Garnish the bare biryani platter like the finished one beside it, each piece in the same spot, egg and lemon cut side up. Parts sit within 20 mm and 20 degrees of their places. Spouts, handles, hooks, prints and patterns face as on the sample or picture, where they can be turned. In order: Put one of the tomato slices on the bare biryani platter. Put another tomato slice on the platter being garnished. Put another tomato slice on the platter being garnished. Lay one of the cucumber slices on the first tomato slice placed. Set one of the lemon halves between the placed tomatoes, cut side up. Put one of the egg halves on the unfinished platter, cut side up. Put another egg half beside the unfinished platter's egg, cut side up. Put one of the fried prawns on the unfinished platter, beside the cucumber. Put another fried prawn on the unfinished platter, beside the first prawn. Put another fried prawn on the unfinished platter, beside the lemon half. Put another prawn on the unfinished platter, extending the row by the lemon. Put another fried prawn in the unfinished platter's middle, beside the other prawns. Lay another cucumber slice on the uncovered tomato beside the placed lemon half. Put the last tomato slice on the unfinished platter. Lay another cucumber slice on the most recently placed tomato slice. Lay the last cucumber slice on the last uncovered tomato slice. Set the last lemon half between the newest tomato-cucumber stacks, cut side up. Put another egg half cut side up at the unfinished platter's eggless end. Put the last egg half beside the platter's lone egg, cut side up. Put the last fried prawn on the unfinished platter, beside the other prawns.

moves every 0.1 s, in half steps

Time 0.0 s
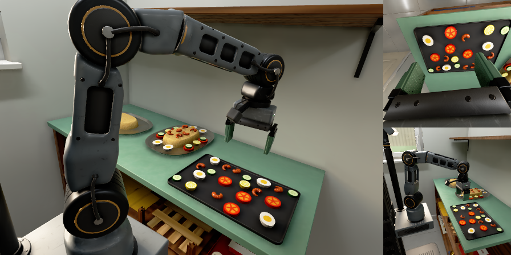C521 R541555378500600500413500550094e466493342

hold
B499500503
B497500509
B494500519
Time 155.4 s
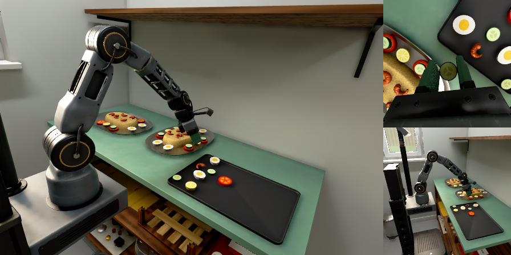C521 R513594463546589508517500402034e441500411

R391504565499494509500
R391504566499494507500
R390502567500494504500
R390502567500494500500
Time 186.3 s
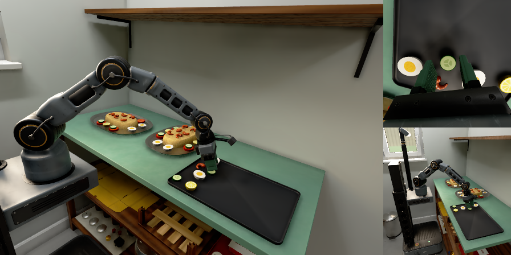C521 R531608436534594495484500401044e441521424

hold
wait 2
R501500502
hold
hold
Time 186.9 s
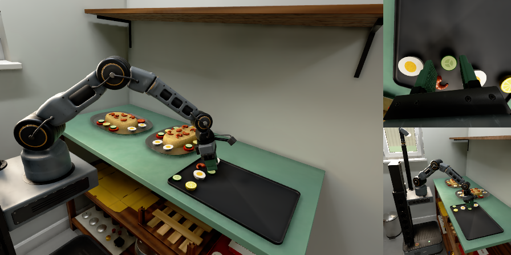C521 R531608436534594495484500401044e441521425

hold
R504518498
R509532496500500500497
R511534495
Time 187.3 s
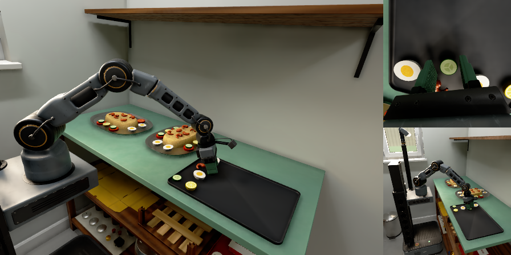C521 R532612436534594495484500401044e442523425

R508522499
hold
R500504500500500500497
R500500500
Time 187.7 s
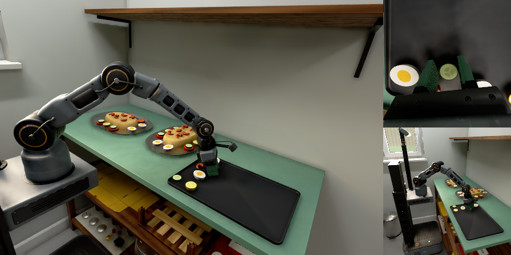C521 R533614436534594495484500401038e444525425

R500500500500500500497
hold
R500500500500500500497
hold
hold
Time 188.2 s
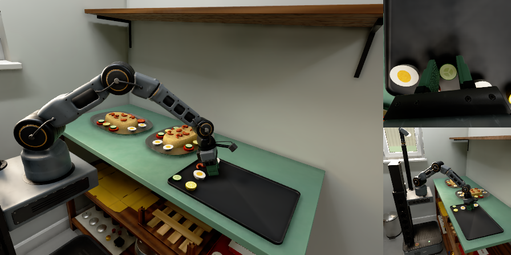C521 R533614436534594495484500401034e444525425

R500480500
R497458503
R486432517500496500500
R470420537500490500500
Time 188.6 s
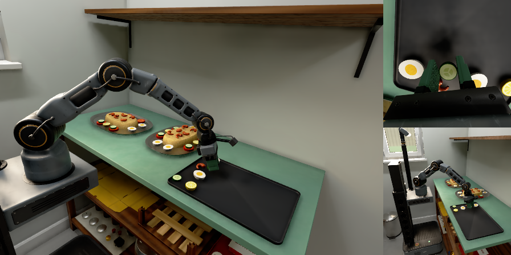C521 R532607437534594495485500401034e441522425

R448426562500486500500
R431448582498486501500
R419472596498484501500
R416488599501482502500
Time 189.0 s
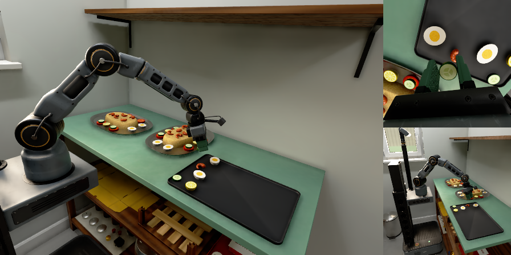C521 R521596450535594497494500400034e429511429

R415496600501478502500
R415498602500478500500
R415500602500478500500
R415500600501476502500
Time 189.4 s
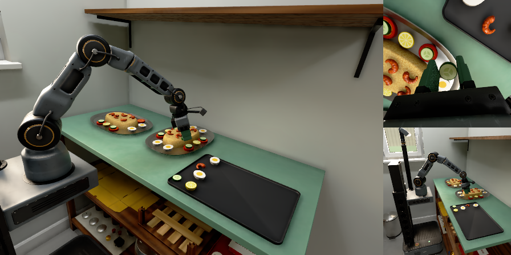C521 R503595470535594503508500400034e420506435

R415502602501474502500
R415500602500474500500
R415500602500474500500
R413500601501474502500
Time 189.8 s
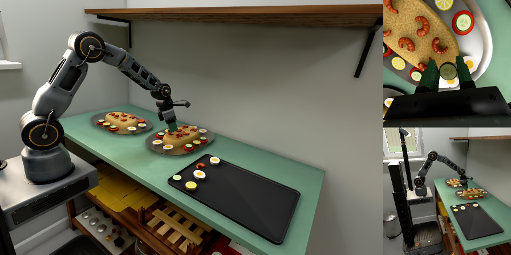C521 R485595491533594508526499404034e412504441

R415500600501474502500
R417500601503472501500
R415500602502472499500
R415500602500474500500
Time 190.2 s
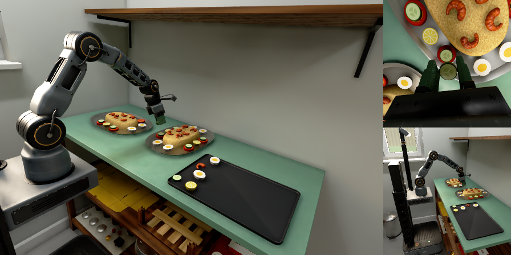C521 R465594515531594516547500411034e407505448

R415500602501474502500
R415502602501474502500
R415502600501474502500
R413500601500474500500
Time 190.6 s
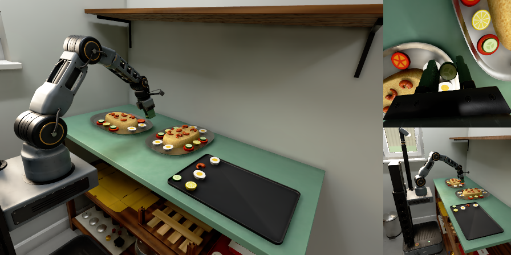C521 R450595533527594520560500420034e402509457

R415500600500476500500
R416500599502476499500
R415500602503478501500
R415502600501478502500
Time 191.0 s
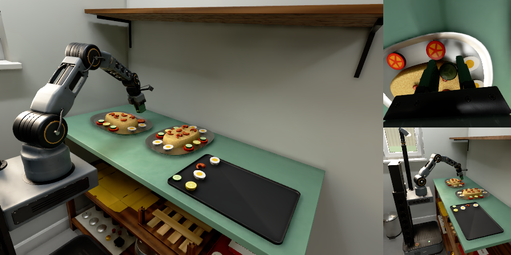C521 R432595554524594525573499432034e397516468

R416506599500480500500
R416510599500482500500
R422518592502486499500
R430526580503488501500
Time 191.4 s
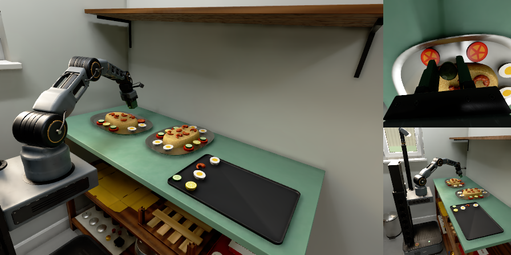C521 R412597576520594528582499443034e391531481

R452532556501492502500
R473532533501494502500
R491520515
R498506505
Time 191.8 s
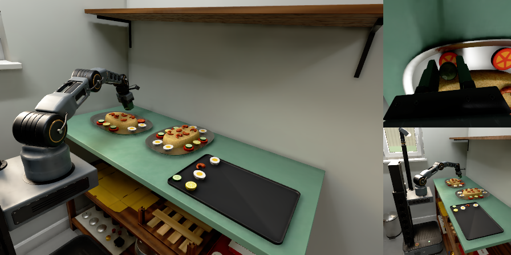C521 R405602585518594529585500447034e388543487

hold
hold
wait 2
R501500497
hold
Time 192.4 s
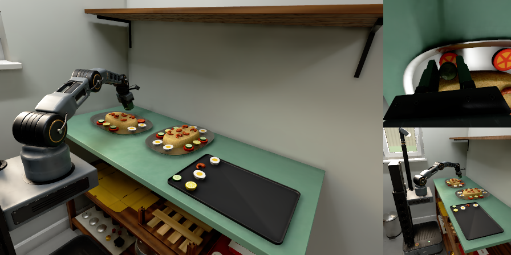C521 R405602585518594529585500447034e389543487

hold
hold
R502514499
R502526499
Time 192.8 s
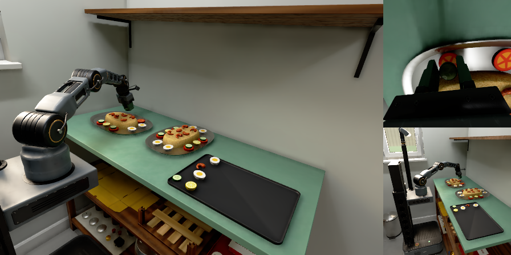C521 R405603584518594529585501447034e389543487

R502536499
R500534500
R500526500
R500518500
